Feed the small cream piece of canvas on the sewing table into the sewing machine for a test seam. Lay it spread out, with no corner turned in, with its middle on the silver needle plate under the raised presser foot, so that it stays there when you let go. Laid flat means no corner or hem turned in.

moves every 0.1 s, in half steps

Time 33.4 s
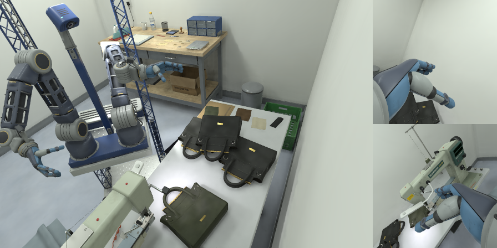C540 R364638378596523515508532406080t513490603i518589604m503590605r489590602e331575460 L474597445575517436433514427081t513510603i518411604m503411605r489410602e387597530

R500498502 L500498502
Lm500501500
Li498500500m500516499r500509501
L498500502i496500500m500537488r500536496
Li496500500m501547468r502554473
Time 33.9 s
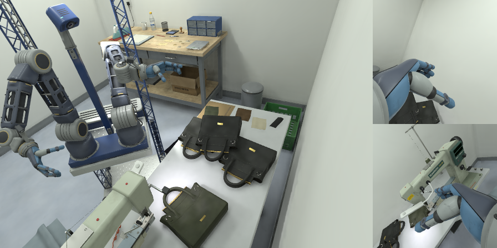C540 R365638378596523515507532406080t513490603i518589604m503590605r489590602e331575460 L474597445575517436433514427074t513510603i515411604m503437600r489433602e387597530

Li497500500m502536463r502545457
Lm501517472r502522462
Lr501504480
Lm500502494r500501493
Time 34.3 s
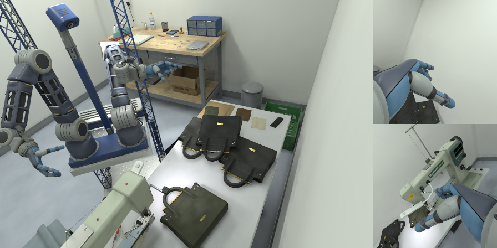C540 R365638378596523515507532406080t513490603i518589604m503590605r489590602e331575460 L474597445575517436433514427061t513511603i513411604m505463566r491467560e387598530

Lm500500496r500500496
Lr500499496
L502498500502500502500
L506500499505498503500e493490487
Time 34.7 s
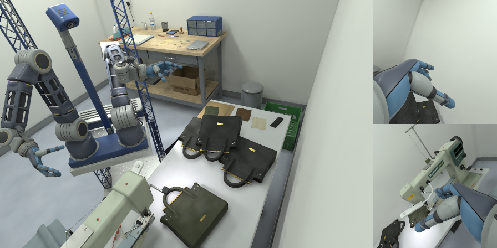C540 R365638378596523515507532406080t513490603i518589604m503590605r489590602e331575460 L475597445575518436433514427061t513511603i513411604m505463562r492466555e387597529

L508500498507496505500e487484478
L512500497510494506500e485478471
L517502494514494507500e483474461
L523504493517494511500e483470453
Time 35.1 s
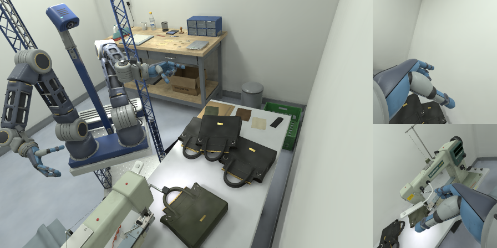C540 R365638378596523515507532406080t513490603i518589604m503590605r489590602e331575460 L478598444576527441436517425061t513511603i513411604m505463562r492466555e384593523

L527506492517492512500e483466444
L531508491520492514500e487464435
L539512489520490516500e491462426
L545516492521490518500e498462418
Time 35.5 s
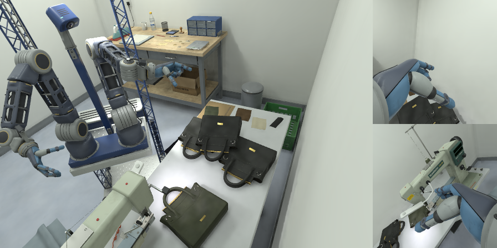C540 R365638378596523515507532406080t513490603i518589604m503590605r489590602e331575460 L486601442576544452439521424061t513511603i513411604m505463562r492466555e381585509

L554520492521492520500e507464412
L560524492519492522500e516466410
L567530497518492525500e530470407
L576538501518494525500e541474409
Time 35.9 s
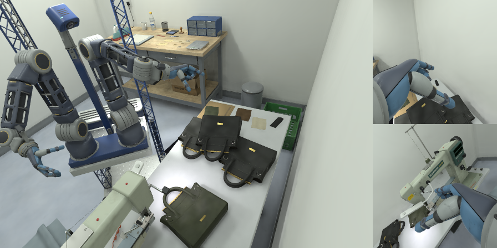C540 R365638378596523515507532406080t513490603i518589604m503590605r489590602e331575460 L499608440569563464439522423061t513511603i513411604m505463562r492466555e385578490

L584544508516494523500e555480409
L589550514511494522500e567486417
L594556524509496523500e580494426
L598560533507496523500
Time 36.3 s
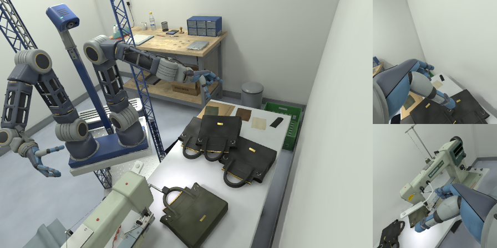C540 R365638378596523515507532406080t513490603i518589604m503590605r489590602e331575460 L519621444557577472439518423061t513511603i513411604m505463562r492466555e399575472

L600566545505496521500
L601572555502496518500e602516462
L598574568499498515500e604524480
L594578581499496513500e603530495
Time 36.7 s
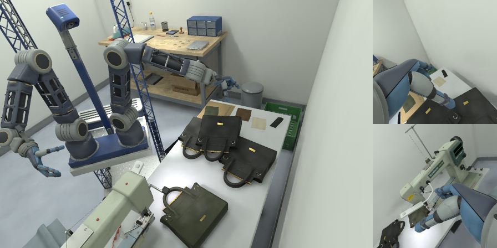C540 R365638378596523515507532406080t513490603i518589604m503590605r489590602e331575460 L541637457547585474438510422061t513511603i513411604m505463562r492466555e421578463

L587578585498496511500
L581578592496496509500
L572578598495496507500
L562576603495496505500
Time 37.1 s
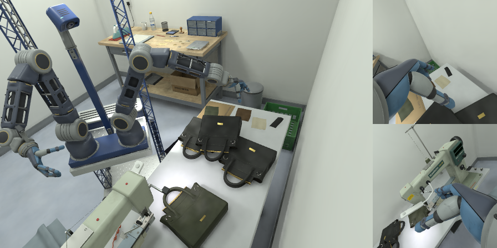C540 R365638378596523515508532406080t513490603i518589604m503590605r489590602e331575460 L558655476541587474440504420061t513511603i513411604m505463562r492466555e442587466

L552572603494494501500
L544568601496494501500e562544539
L534564595498494500500e554544537
L526556588498494498500e544542539
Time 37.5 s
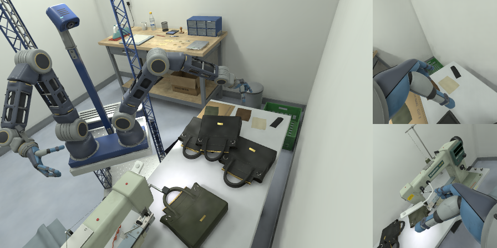C540 R365638378596523515507532406080t513490603i518589604m503590605r489590602e331575460 L567670497542587473444501417061t513511603i513411604m505463562r492466555e456596476

L518550580498494498500e533536538
L514542569498496498500e528532533
L509534557498496498500
L504524544
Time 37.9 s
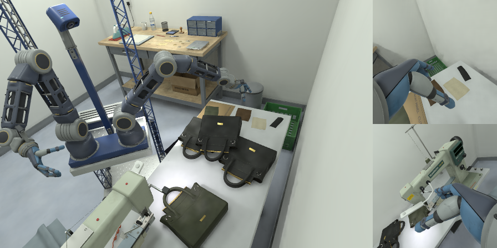C540 R365638378596523515507532406080t513490603i518589604m503590605r489590602e331575460 L570679511543586473447500415061t513511603i513411604m505463562r492466555e463604483

L502514528500498498500
L501506514
hold
hold
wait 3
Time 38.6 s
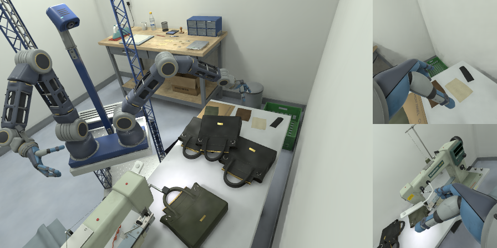C540 R365638378596523515507532406080t513490603i518589604m503590605r489590602e331575460 L570680513544586473447500415061t513511603i513411604m505463562r492466555e464605485

L497496503
hold
hold
hold
L510518506t500495501i500504501
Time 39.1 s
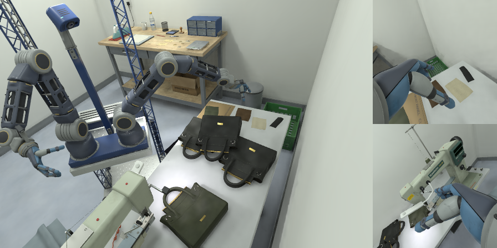C540 R365638378596523515507532406080t513490603i518589604m503590605r489590602e331575460 L570680514544586473447500415061t513511603i513411604m505463562r492466555e464605485

L522540514
L529560520t500495501i500504501
L534568521
L538576522
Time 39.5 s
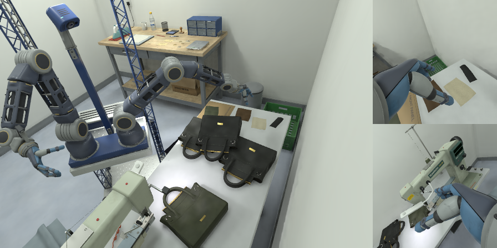C540 R365638378596523515507532406080t513490603i518589604m503590605r489590602e331575460 L576692517544586473447500415053t513505604i513416605m505463562r492466555e471615488

L538580522
L535586517
L531586511
L524576505
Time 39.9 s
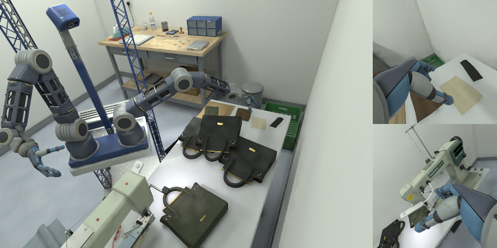C540 R365638378596523515507532406080t513490603i518589604m503590605r489590602e331575460 L584710520543586473447500415053t513505604i513416605m505463562r492466555e479633491

L515564501
L508546500
L506530501
L502514502
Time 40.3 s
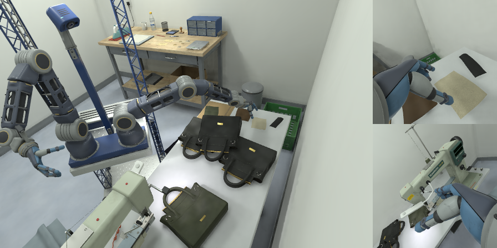C540 R365638378596523515507532406080t513490603i518589604m503590605r489590602e331575460 L587721520544586473447500415053t513505604i513416605m505463562r492466555e483643491

L500504500498500500500
hold
hold
L499512496t500499500i500502500
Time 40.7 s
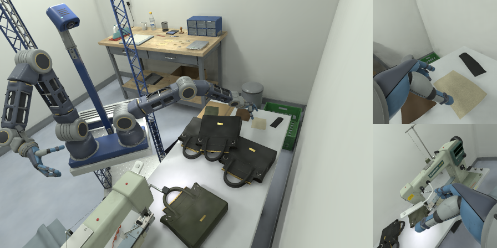C540 R365638378596523515507532406080t513490603i518589604m503590605r489590602e331575460 L587722520543586472447499415053t513505604i513416605m505463562r492466555e483643491

L502526491
L504536489502502502500
L504538489502504502500
L502532491
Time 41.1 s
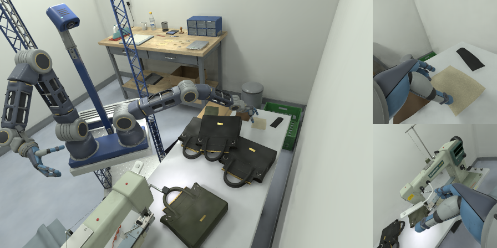C540 R365638378596523515507532406080t513490603i518589604m503590605r489590602e331575460 L587729518542586473446500416051t513504605i513418605m505463562r492466555e485649490

L501522494500502500500
L501514496
L500510498
hold
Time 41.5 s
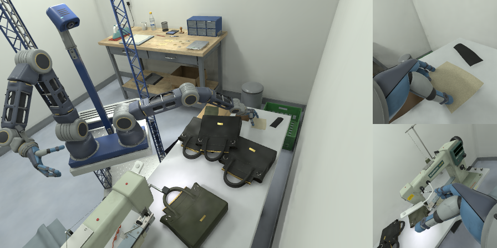C540 R365638378596523515507532406080t513490603i518589604m503590605r489590602e331575460 L588733517542586472445500416051t513504605i513418605m505463562r492466555e485653489

hold
hold
L500500500
L500506500
L498512500
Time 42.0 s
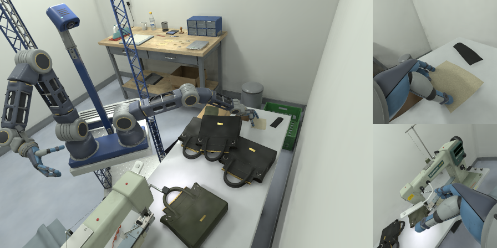C540 R365638378596523515507532406080t513490603i518589604m503590605r489590602e331575460 L588734517542586472445500416051t513504604i513418605m505463562r492466555e485653489

L498514502
L496516501i499499500
L496520499t498499500
L498522498
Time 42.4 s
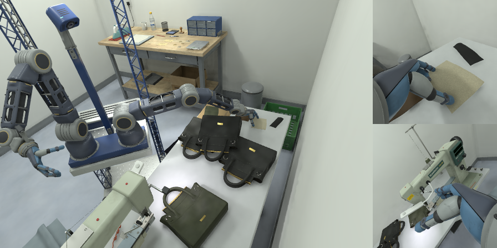C540 R365638378596523515507532406080t513490603i518589604m503590605r489590602e331575460 L588734517543586472445500417052t514506604i514418606m505463562r492466555e485654489

Lt497498501
L496524499t497497501i498498500
hold
Lt496496500
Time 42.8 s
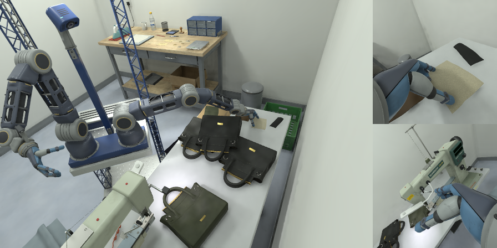C540 R365638378596523515507532406080t513490603i518589604m503590605r489590602e331575460 L588735517543586472445500417053t515506605i514418606m505463562r492466555e485654489

Lt497492502i499505501
Lt498481502i500518501m501500497r500500498
Lt499467501i501532500
Lt499456496i501542495r500500497
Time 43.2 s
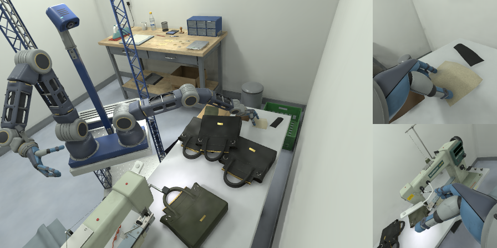C540 R365638378596523515507532406080t513490603i518589604m503590605r489590602e331575460 L589734517544586472445501416030t518490607i515431608m506463560r492466554e485654489

Lt498462494i501537493m500500497
L493528495t498472490i501530489r500500498
L493526495t500472484i503526486r500500498
Lt498486493i501511495m500500501r500500499
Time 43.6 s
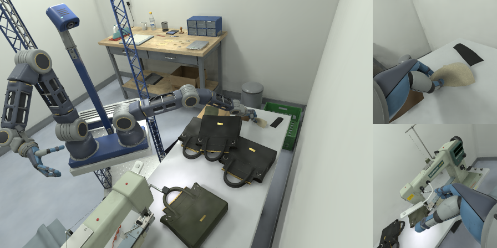C540 R365638378596523515507532406080t513490603i518589604m503590605r489590602e331575460 L589735517544586473445501416000t517465602i514455603m505463557r492466551e486655489

Lt496513502i499486503m500501503r500500502
Lt496533503i498468503m500500505r500500504
Lt495537502i498464502r500500504
Lt494539499i498460500
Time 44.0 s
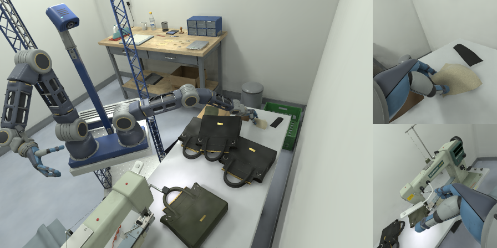C540 R364638378596523515507532406080t513490603i518589604m503590605r489590602e331575460 L589734517544586472445501416028t517490606i514435606m505463562r492466555e486654489

Lt494530495i499466496
Lt494521494i498476494
Lt493505499i498497499
Lt495478503i499524503m500500498r500500499
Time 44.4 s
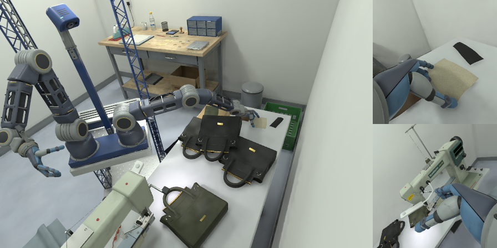C540 R365638378596523515507532406080t513490603i518589604m503590605r489590602e331575460 L588735517543586472445500416063t518512602i515409603m505463562r492466555e486655489

Lt497458501i500544501m500500497r500500497
Lt498448497i501552496
Lt498459493i501541492m500500497
Lt499471488i502532487m500500497r500500498
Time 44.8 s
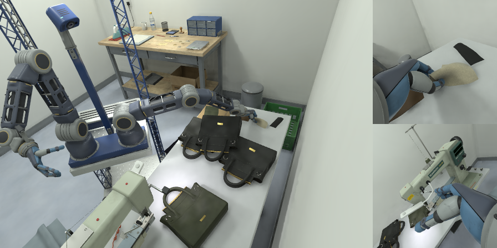C540 R365638378596523515507532406080t513490603i518589604m503590605r489590602e331575460 L589735517543586473445501416000t518466602i516455602m505463559r492466552e486655489

Lt497489495i501511495r500500498
Lt496497499i499503500m500500497r500500498
Lt495499500i499500501r500500498
Lt495501501i498498502m500500498r500500498
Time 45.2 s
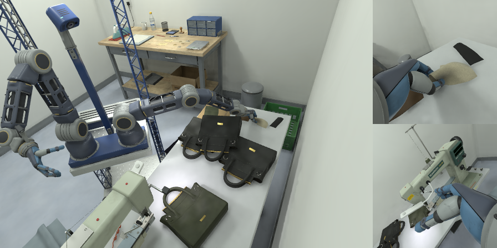C540 R365638378596523515507532406080t513490603i518589604m503590605r489590602e331575460 L589735517543586472445501416000t518467602i515456601m506463555r492466550e486655489

Lt495502501i499497502m500500498r500499498
Lt496501500i499498501
L494518499t496501501i499496502m500499500r500500501
L494512499t496503501i499494502m500500504r500501504
L494508499t495507502i498493502r500502505
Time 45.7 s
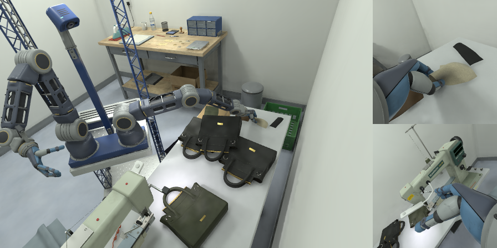C540 R365638378596523515507532406080t513490603i518589604m503590605r489590602e331575460 L588735517543586472445500416000t517468602i515455602m506463556r492466551e486655489

L494504501m500501507r500501505
L494498501t494508502i498492502r500500504
L496494501t494508502i498492502
L498486500i499494502
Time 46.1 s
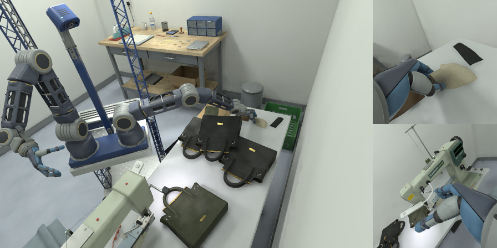C540 R365638378596523515507532406080t513490603i518589604m503590605r489590602e331575460 L588734516542586472445500416008t512475604i513447604m506464562r492467555e485653489

L498478502
L498470502t500496499i500501500r500500499
L500464502t502493499i501503499m500500498r500500498
L500464500
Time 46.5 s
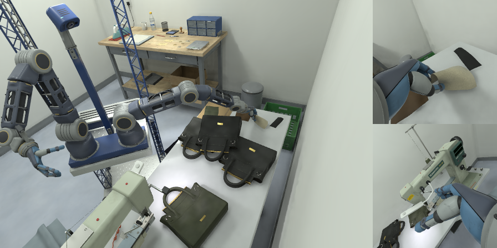C540 R365638378596523515507532406080t513490603i518589604m503590605r489590602e331575460 L588729517542586472445500416007t511474604i513446605m506464562r492467555e485649489

L500466500m500500498r500500498
L500478500m500500498r500499498
L498490502
hold
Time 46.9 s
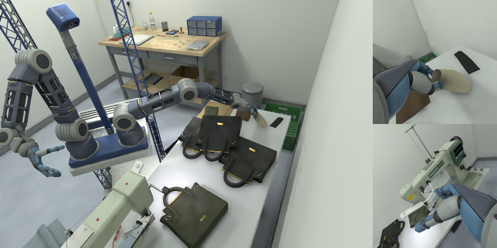C540 R365638378596523515507532406080t513490603i518589604m503590605r489590602e331575460 L588724517542586472445500416003t513471604i514447604m506464559r492466552e484646489

hold
L500488500
L500476500
L500466500
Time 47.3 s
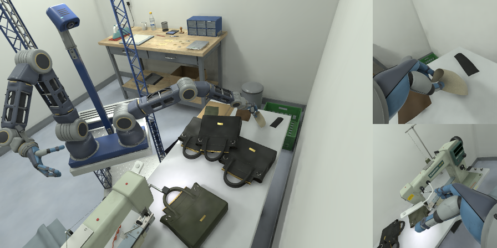C540 R365638378596523515507532406080t513490603i518589604m503590605r489590602e331575460 L588721516542586472445500416003t513471604i514447604m506464559r492466552e484644489

L500460500m500500499
L500448498
L495438497
L489424496
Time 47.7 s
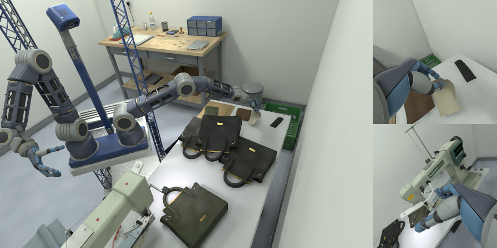C540 R365638378596523515507532406080t513490603i518589604m503590605r489590602e331575460 L588709516542586472445500416003t513471604i514447604m506464558r492466552e482637489

L482418494t500505501i499499501m500501503r500501503
L475416491
L475432491
L485464497m499500502
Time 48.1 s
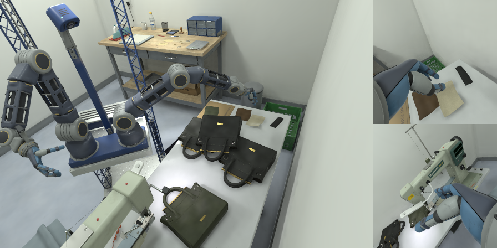C540 R365638378596523515507532406080t513490603i518589604m503590605r489590602e331575460 L584694514542586472445500416007t513475605i513446605m506465561r492467555e476623487

L496492501
Lm500499501
Lm500499501
Lt500502500i500498500
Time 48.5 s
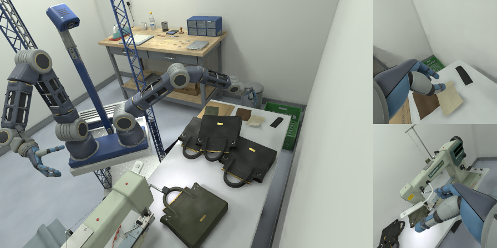C540 R365638378596523515507532406080t513490603i518589604m503590605r489590602e331575460 L584694514542586472445500416008t513475605i513446605m505464562r492467555e476622487

L500510508496498499500t500507500i500493500
L504526518492494500500t500506500
L508544527487492499500
L510556533485490497500
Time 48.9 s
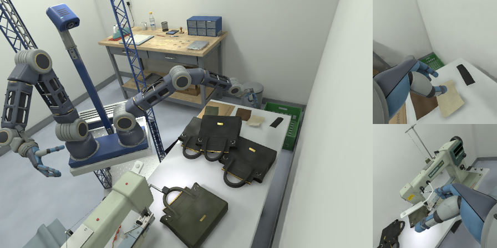C540 R365638378596523515507532406080t513490603i518589604m503590605r489590602e331575460 L585701518544584468449494414017t513481605i513440605m505464562r492467555e477627491

L511568540481486498500
L514576542477484497500
L512582544477484497500
L511582540481486496500
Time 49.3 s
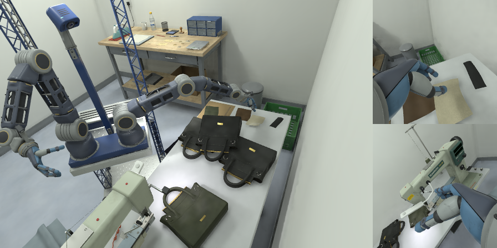C540 R365638378596523515507532406080t513490603i518589604m503590605r489590602e331575460 L588717526549578461459481411018t513482605i513439605m505464562r492467555e481644500

L506574527487490497500
L503560512
L501544504
L498534500500500500500
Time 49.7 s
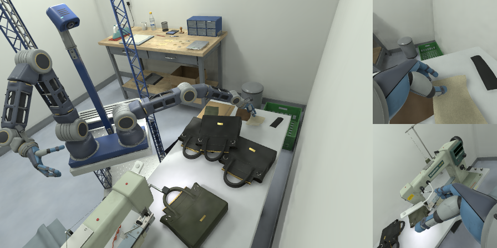C540 R365638378596523515507532406080t513490603i518589604m503590605r489590602e331575460 L589730529551576459461478411018t513482605i513439605m505464562r492467555e482658502

L498522500
L498514500
L498506500
hold
